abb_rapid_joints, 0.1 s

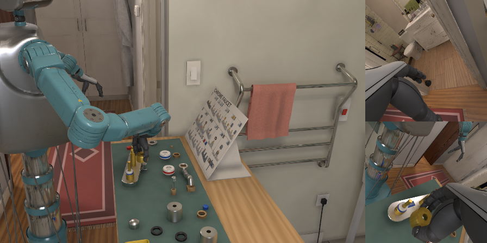R joints 6 66 -21 105 99 -70 -75, 321 -329 139, 1 0 -100, 3 100 0, 37, tips 16 20 124, 24 72 126, 7 72 125. L joints 49 79 -80 131 23 -62 83, 372 335 162, 0 0 -100, -98 -20 0, 96, tips 15 12 123, 21 -106 124, 4 -106 125. Torso joints 481. Base. Camera -210 -1383 780, 52 76 -39, 83 -55 2
T_ROB_R: MoveAbsJ [6.4,66.3,-20.6,105.0,98.7,-69.5,-75.2], vmax, fine, tool0;
T_ROB_R: g_MoveTo 37.2;
T_ROB_R: Set_thumb [15.5,19.7,124.2];
T_ROB_R: Set_index [24.0,71.7,125.5];
T_ROB_R: Set_middle [6.7,72.2,125.2];
T_ROB_L: MoveAbsJ [48.7,78.6,-79.6,130.7,23.1,-62.1,83.0], vmax, fine, tool0;
T_ROB_L: g_MoveTo 96.0;
T_ROB_L: Set_thumb [15.1,12.0,123.1];
T_ROB_L: Set_index [21.2,-105.7,124.2];
T_ROB_L: Set_middle [4.1,-106.2,125.3];
Set_torso [481.3];
Set_base [0.0,0.0,0.0];

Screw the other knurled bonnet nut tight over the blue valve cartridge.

T_ROB_R: MoveAbsJ [10.4,63.9,-23.9,107.6,97.1,-75.3,-78.2], vmax, fine, tool0;
T_ROB_R: g_MoveTo 22.4;
T_ROB_R: Set_thumb [16.5,35.5,121.2];
T_ROB_R: Set_index [22.7,63.5,124.3];
T_ROB_R: Set_middle [6.6,64.7,123.2];
T_ROB_L: MoveAbsJ [48.7,78.6,-79.6,130.6,23.1,-62.0,83.0], vmax, fine, tool0;
Set_base [0.0,-0.1,0.0];
